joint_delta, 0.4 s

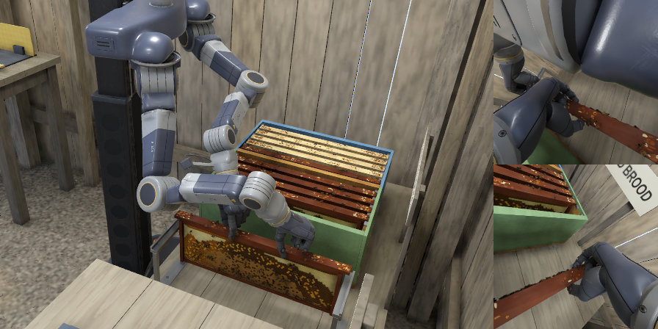R joints 67 41 -41 80 54 -85 -46, 494 -424 189, 0 -1 -100, 89 45 -1, 20, tips 11 23 124, 17 70 125, 6 45 63, -11 43 56, -22 42 51. L joints -44 72 -82 49 44 -54 49, 321 -383 190, -1 -4 -100, -58 82 -3, 20, tips 12 -23 124, 17 -71 125, 6 -45 63, -10 -43 56, -22 -42 51. Torso joints 553. Base. Camera 477 -1337 983, -11 85 -52, 99 16 6

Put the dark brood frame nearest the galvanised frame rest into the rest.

R504473492487482533490485t517528491i501476492m500500500r500500500l501500500 L486479493473480522524485t518477493i501522493m500500500r500500500l500500500 B500500500
